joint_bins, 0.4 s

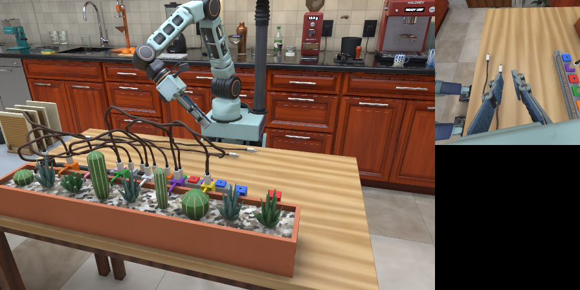R joints 18 17 -2 101 42 83 42, 462 40 135, -1 70 -72, 97 18 16, 23. Torso joints 185. Base. Camera 1403 370 508, -87 -26 -42, -28 96 -2

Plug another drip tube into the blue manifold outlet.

127 139 133 174 165 106 127 42 128 128 128 128
